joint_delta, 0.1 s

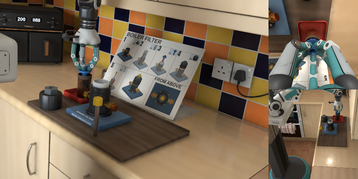R joints -35 65 58 0 58 -6, 634 405 146, 0 0 -100, 75 66 0, 19, tips 0 -18 146, 16 -5 147, 10 13 146, -11 15 146, -18 -5 147. Torso joints 909. Base. Camera -62 -680 477, 63 71 -30, 76 -64 11

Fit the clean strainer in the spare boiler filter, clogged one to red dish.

R500462510500530500485t500511494i481506489m489486490r510485490l519505489 B500500500
